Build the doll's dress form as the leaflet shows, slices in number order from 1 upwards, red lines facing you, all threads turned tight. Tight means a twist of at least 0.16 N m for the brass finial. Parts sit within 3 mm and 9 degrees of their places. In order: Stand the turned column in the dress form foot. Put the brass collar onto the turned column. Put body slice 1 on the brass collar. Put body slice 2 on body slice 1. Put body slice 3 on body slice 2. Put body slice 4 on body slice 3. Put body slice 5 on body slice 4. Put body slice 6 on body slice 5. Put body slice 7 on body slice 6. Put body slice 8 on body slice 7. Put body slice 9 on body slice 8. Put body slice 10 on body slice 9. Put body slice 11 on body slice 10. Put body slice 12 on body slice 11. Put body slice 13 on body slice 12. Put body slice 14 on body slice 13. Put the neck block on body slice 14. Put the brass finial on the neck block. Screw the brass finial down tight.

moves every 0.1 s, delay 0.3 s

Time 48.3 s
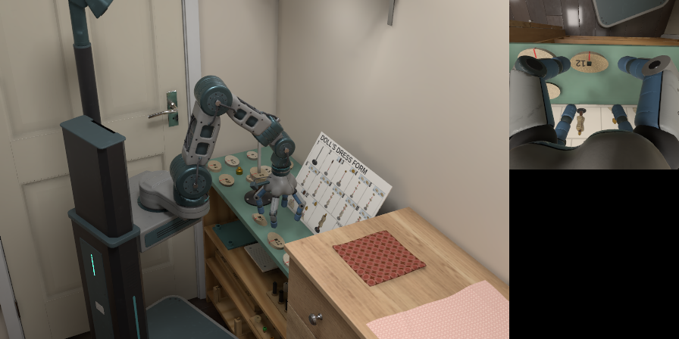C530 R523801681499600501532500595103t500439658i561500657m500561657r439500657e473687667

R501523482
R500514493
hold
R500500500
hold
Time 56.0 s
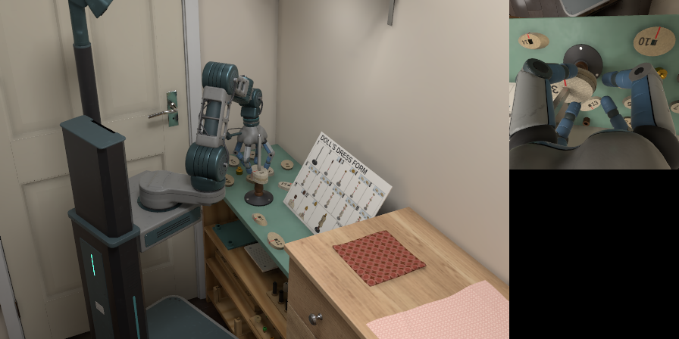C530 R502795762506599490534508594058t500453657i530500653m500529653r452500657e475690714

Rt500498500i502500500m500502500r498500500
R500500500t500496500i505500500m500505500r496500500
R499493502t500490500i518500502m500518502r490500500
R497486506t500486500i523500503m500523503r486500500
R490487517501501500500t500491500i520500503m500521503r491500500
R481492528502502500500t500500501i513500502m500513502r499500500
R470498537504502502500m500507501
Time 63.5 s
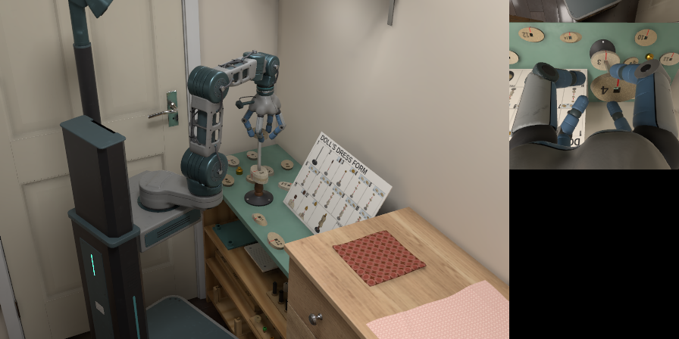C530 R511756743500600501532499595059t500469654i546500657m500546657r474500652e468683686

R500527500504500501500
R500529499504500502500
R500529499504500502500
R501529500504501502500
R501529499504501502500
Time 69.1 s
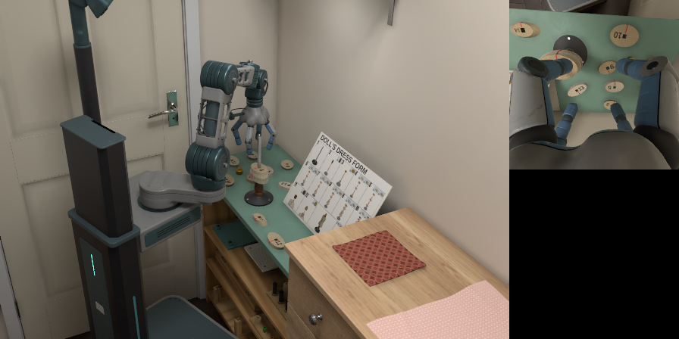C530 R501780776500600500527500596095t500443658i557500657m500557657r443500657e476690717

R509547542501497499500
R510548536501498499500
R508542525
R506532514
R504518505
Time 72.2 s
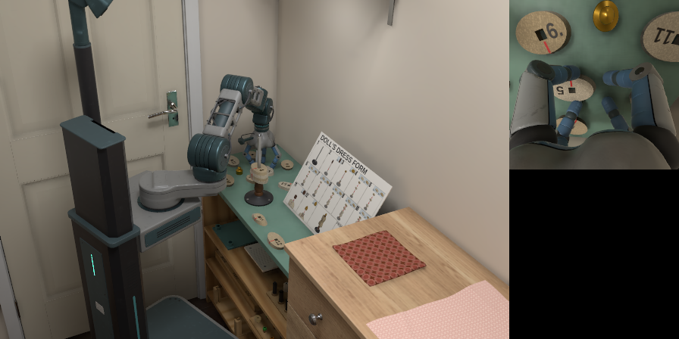C530 R510822809500600500520500598053t500458657i530500653m500530653r456500657e487716754

R500486500500501500500
R500474498
R499464494500501500500
R499455490500501500500
R498447485500502500500
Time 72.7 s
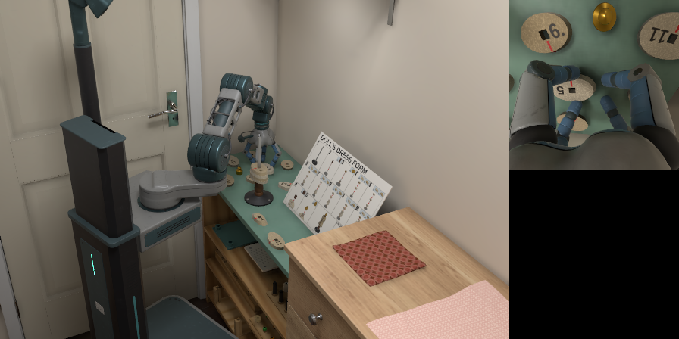C530 R510817809500600500520500598052t500458657i529500653m500529653r456500657e486713752

R497443481500503500500
R497442479499503501500
R497443477499503501500
R497444475499503501500
R496445471499503500500
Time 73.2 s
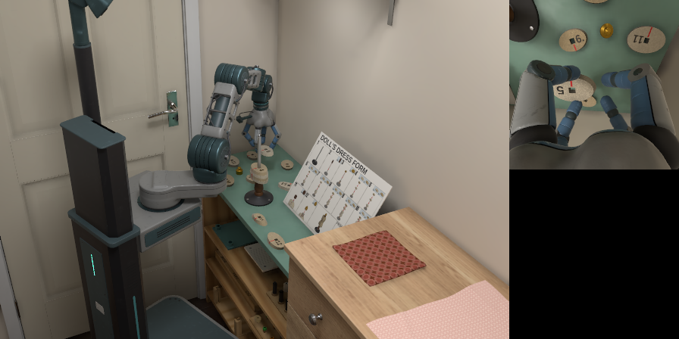C530 R508790801500600501524499597052t500458657i529500653m500529653r456500657e482699738

R496447468499503500500
R495450465499503501500
R494453461499503501500
R494461455499503500500
R493472450499502500500
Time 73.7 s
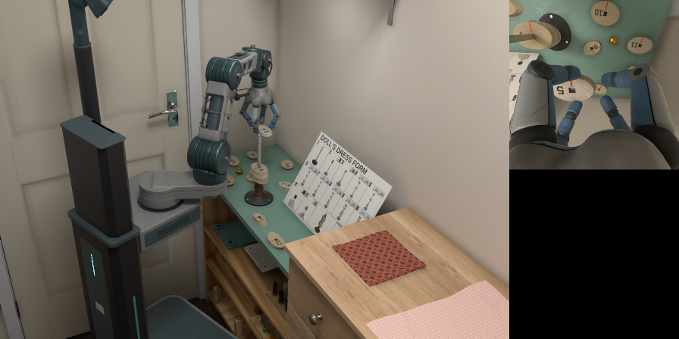C530 R506762786500600501529499596052t500458657i529500653m500529653r456500657e476688720

R493486452499502501500
R495498462
R497504476
hold
R499501497
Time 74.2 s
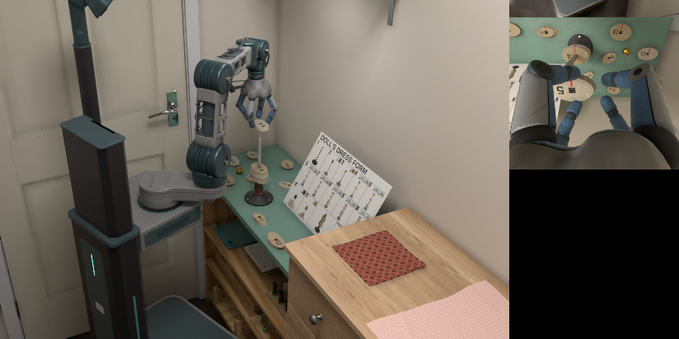C530 R503750763500600501533499594052t500458657i529500653m500529653r456500657e470683698

R500501500
hold
R500501500
R499505500499499499500
R499509500498498499500
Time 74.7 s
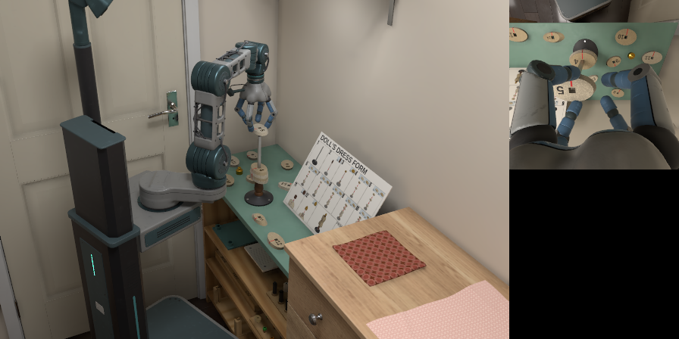C530 R503751760500600500533500594052t500458657i529500653m500529653r456500657e469683696

R499512500
R500514500
R500515499
R500516499
R500518500499500499500
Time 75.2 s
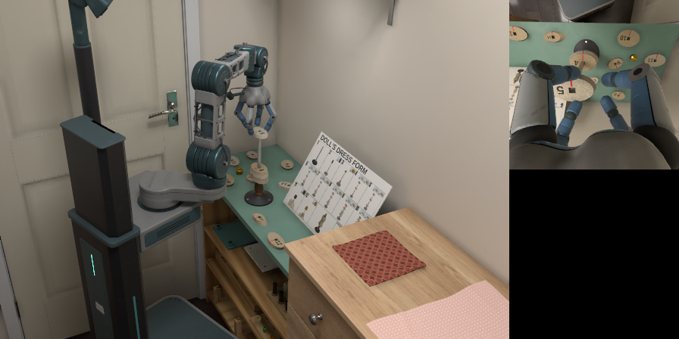C530 R503756760501600498531501595052t500458657i529500653m500529653r456500657e469683697

R500520500498500499500
R500521501497500498500e504503507
R500521501
R500521500498500498500
R500521500497500499500
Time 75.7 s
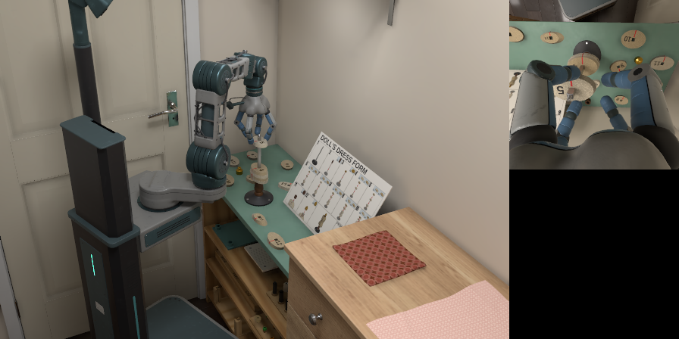C530 R503766760502600495531504595052t500458657i529500653m500529653r456500657e470684700

R500521501497500499500
R500521500498500499500
R500521500498500499500
R500521501498500499500
R500519501498500498500
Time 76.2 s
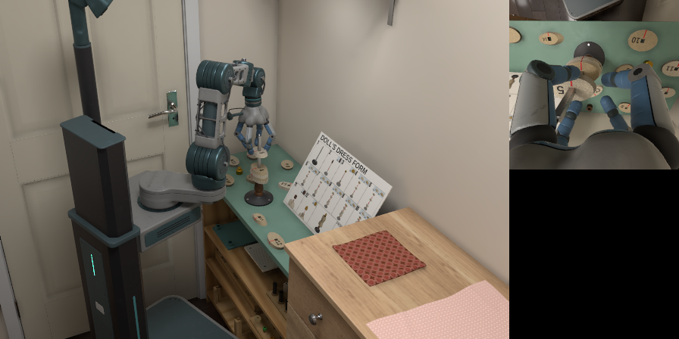C530 R503777760504600491532507595052t500458657i529500653m500529653r456500657e472685705

R500518500498500498500
R500516500497500498500
R500513500497500499500
R500511500
R500510500
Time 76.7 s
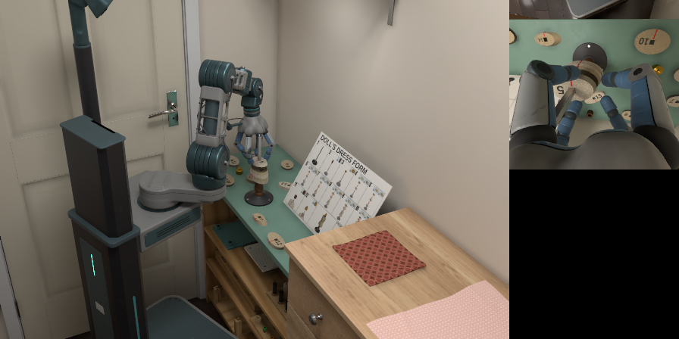C530 R503786760507599487532511594052t500458657i529500653m500529653r456500657e473687711

hold
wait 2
R500502499501499500500t500507498r511500497
Rt500502499r504500499
Rt500499500i501500500m500501500r499500500
R501501500t500497500i503500500m500503500r497500500
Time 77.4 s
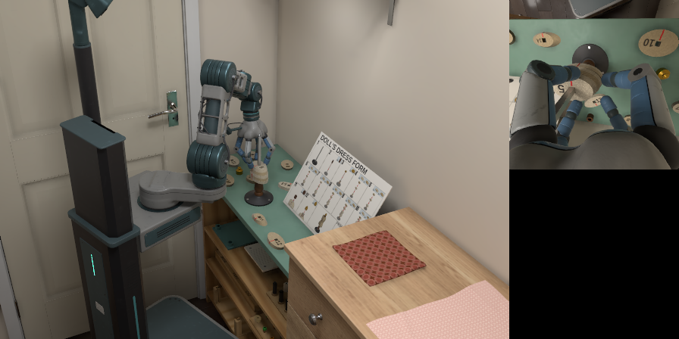C530 R502790760507599484532512594052t500458657i529500653m500529653r457500657e474688714

R500494501t500495500i506500500m500506500r495500500
R498488504t500488501i519500503m500519503r488500501
R493487514502498501500t500488501i520500504m500520504r490500501
R488493526503496502500t500495501i516500503m500516503r496500500
R484504537507493504500t500501500i509500501m500509501
R483514542511490506500
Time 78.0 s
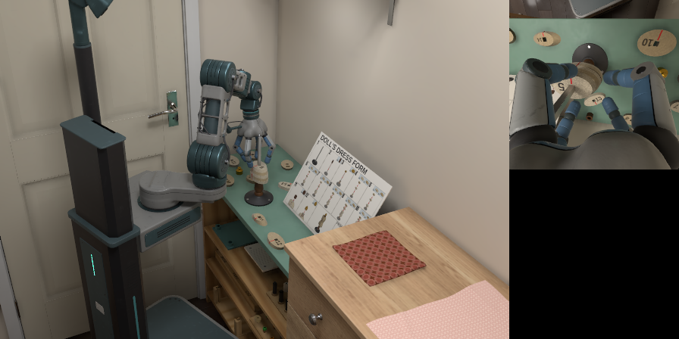C530 R502787761507599485531512594074t500448657i540500655m500540655r447500657e473687713

R485527539510488506500i503500500
R488538534506487504500m500502500e508518529
R492546526503488502500
R495547517502489501500
R498539509501493500500
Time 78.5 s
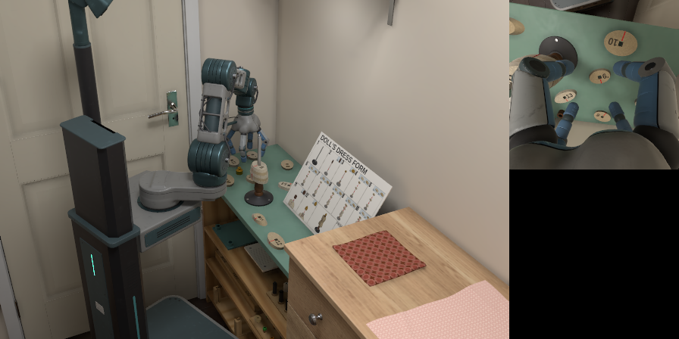C530 R494794780501600498515502599088t500446657i553500657m500553657r446500657e475692725

R499529504501496500500
R500515501
hold
R500500500
hold
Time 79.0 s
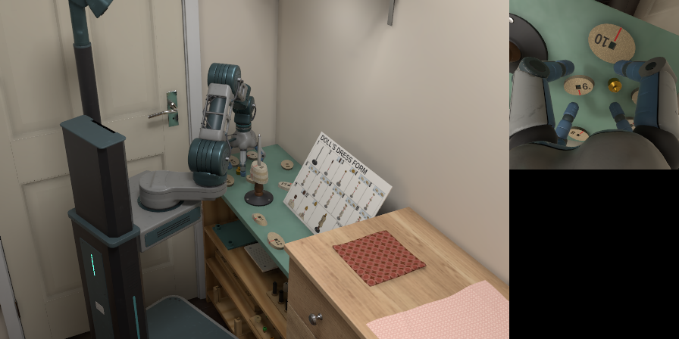C530 R492813787500600500501500600089t500446657i554500657m500554657r446500657e478700736

hold
R505504505t500503500i495500500m500495500r505500500
R510508510t500512498i482500497m500482497r518500497
R509515510t500505499i492500499m500492499r508500499
R506518506t500499501i503500501m500503501r497500501
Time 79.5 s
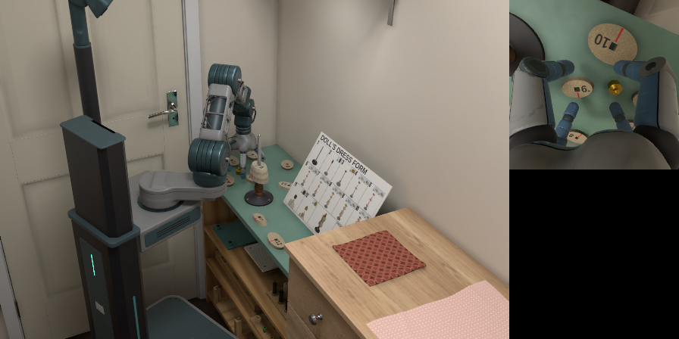C530 R492814787500600500501500600088t500446657i553500657m500554657r446500657e478700736

R502517502r492500502
R501512501t500497501
R500506500
hold
hold
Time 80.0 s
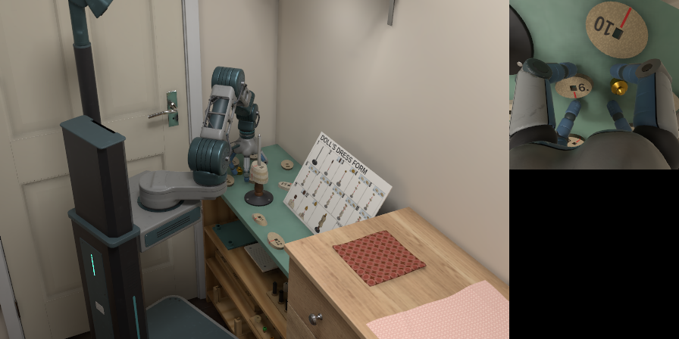C530 R495821791500600500501500600080t500450658i549500657m500549657r451500657e480705742

R500501500t500512500i488500500m500488500r512500500
R500501500500499500500
Rt500513500i488500500m500488500r512500500
Rt500501500i492500500m500492500r501500500
Rt500504498i496500498m500496498r508500497
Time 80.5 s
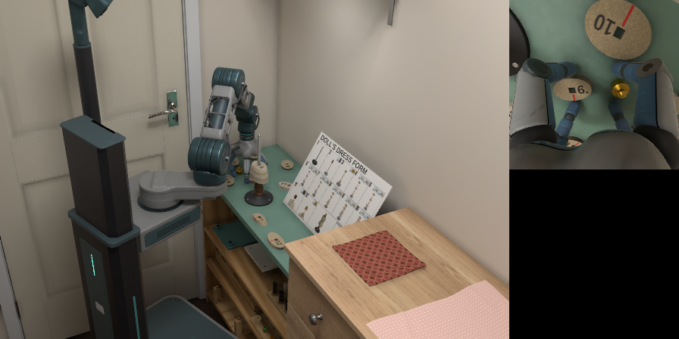C530 R495822791500600500501500600070t500455658i545500658m500545658r455500658e480705742

Rt500509496i491500496m500491496r515500495
Rt500512496i488500495m500488495r520500494
R499499500r518500495
R499491500m500495498
R500481499500502500500i498500500
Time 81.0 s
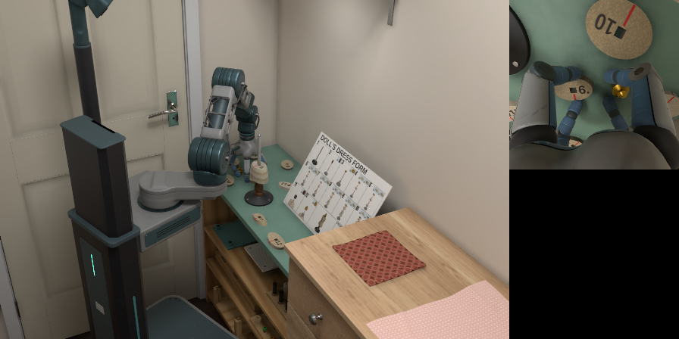C530 R495822791500600500501500600052t500460657i531500655m500531655r459500657e480705742

R501470498500510500500
R501462496500519500500
R502456495500530500500
R502453493500539500500
R502453492500545501500
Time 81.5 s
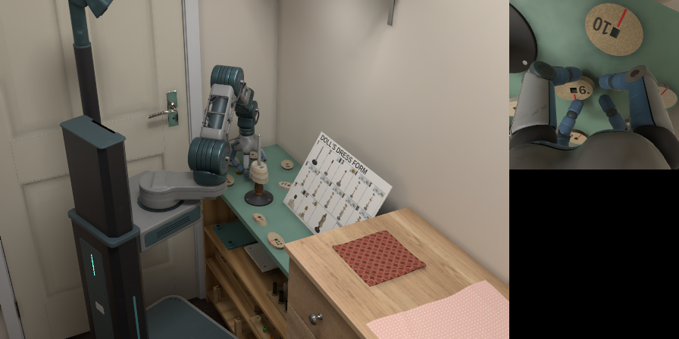C530 R495813790500600500510500600045t500461657i524500653m500524652r459500657e479699737

R503455491499547501500e496487476
R503459491499548501500
R503461491500548500500
R503463492500547500500
R503464491499547500500
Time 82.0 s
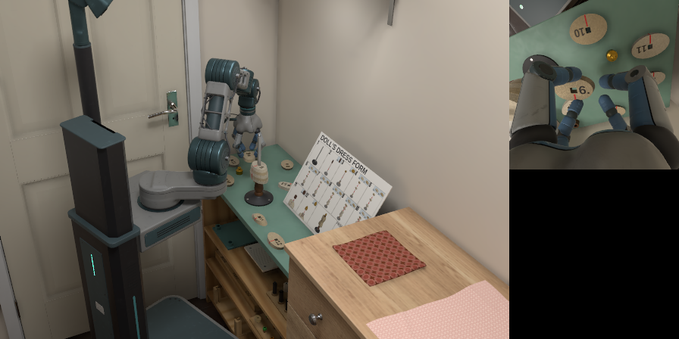C530 R496789786500600500574500567045t500461657i524500653m500524652r459500657e476691724

R503465490499547501500
R504466489500547500500
R504466487500547500500
R504467486499547500500
R505467484499547501500
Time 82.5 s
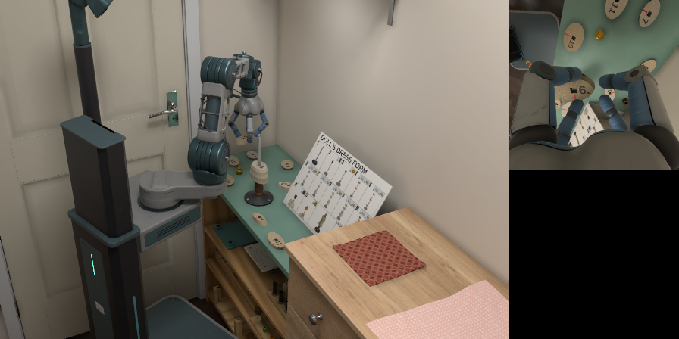C530 R498770781500600500599500488045t500461657i524500653m500524652r459500657e473686715

R506468482500547500500
R507470477500548500500e496498480
R508473472500548500500
R511480465499547501500
R512489460499546501500
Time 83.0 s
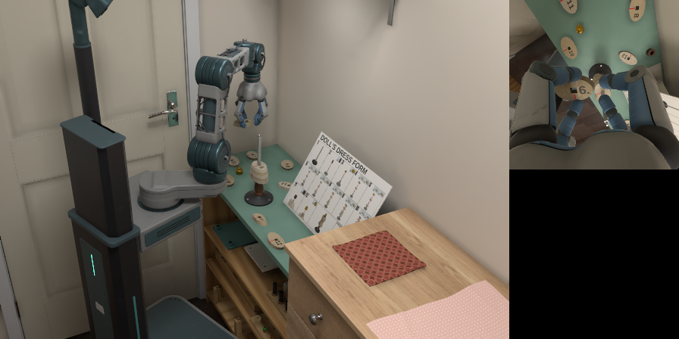C530 R501753773500600501556500417045t500461657i524500653m500524652r459500657e470683706

R513500456499543500500
R514509455500539500500
R511513463500527500500
R508513473499514500500
R504507485499505500500
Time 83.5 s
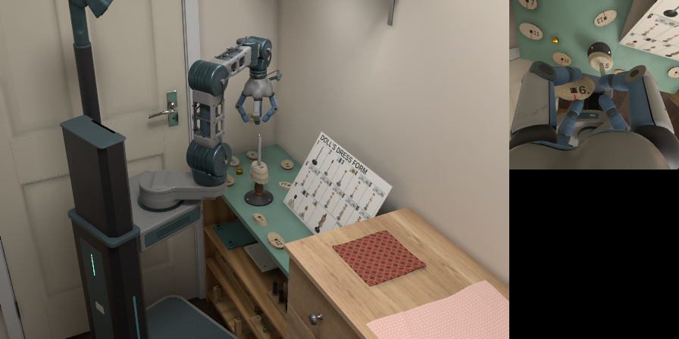C530 R507747753500600500478500403045t500461657i524500653m500524652r459500657e465683692

R502503495
hold
R500500501
hold
hold
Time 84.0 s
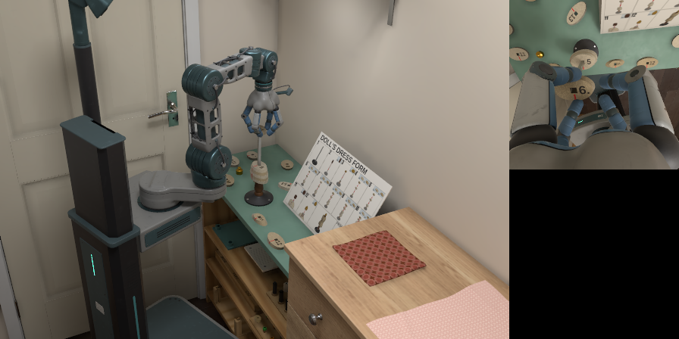C530 R510751743500600500459500409045t500461657i524500653m500524652r459500657e463683688

R500504501500499501500
R500509502501498501500r518501495
R501513501501498501500
R500514500r518501495
R500516500r518501494
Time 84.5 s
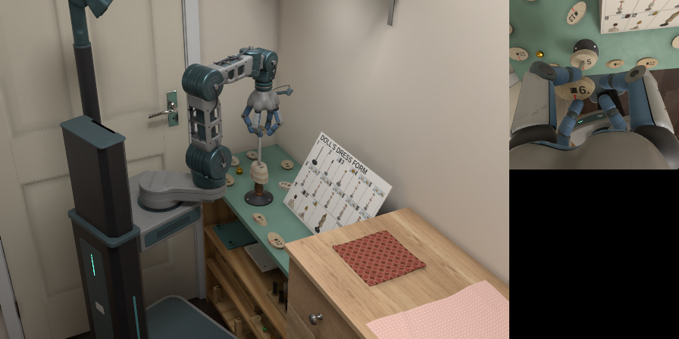C530 R510752744499600500460500408045t500461657i524500653m500524652r459500657e464683688

R500517500e504500498
R500519500501500500500r518501494
R500520500503500501500r518501495
R500521500504500501500r518501495
R500521499503500501500t500510498r518501495
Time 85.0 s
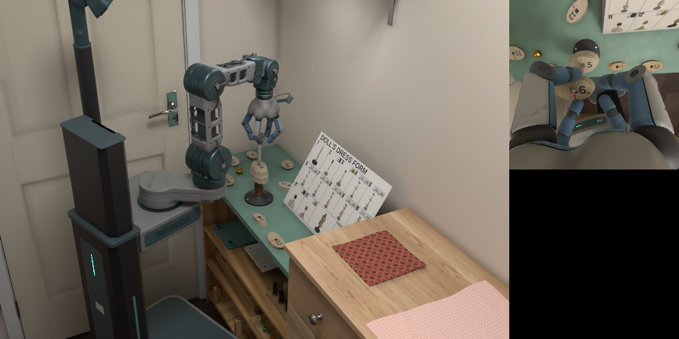C530 R510760744499600501461500408045t500460657i524500653m500524652r459500657e465683689

R500521499503500501500r518501494
R500521500503500501500r518501494
R500521499503500501500t500510497r518501494
R500521500503500501500r517501494
R500521500503500501500r517501494
